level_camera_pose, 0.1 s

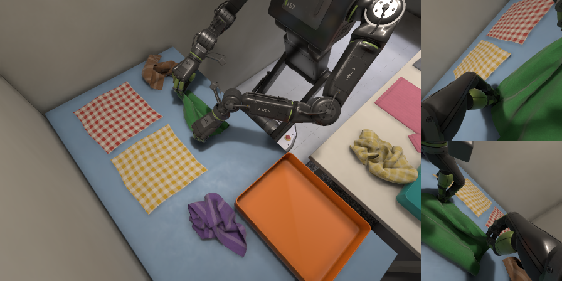R -79 761 627, -24 95 -21, -59 -31 -74, 0, tips 17 45 121, 23 56 124, 6 54 123, -10 43 56, -22 42 51. L 5 815 449, 0 100 0, 90 -1 43, 0, tips 16 -45 125, 26 -48 125, 5 -46 125, -10 -41 57, -21 -41 51. Base. Camera 830, 5 88 46, 100 -5 0
R480690407476595479441469426000t500500500i500500500m500500500r500500500l500500500 L501704362500600500590499543000t500500500i500500500m500500500r500500500l500500500 B500500500

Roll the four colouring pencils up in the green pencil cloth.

Rt500507497i499495498m500497498 L501704362500600500590500543000t501480493i495508497m500507496r500498499l500499499
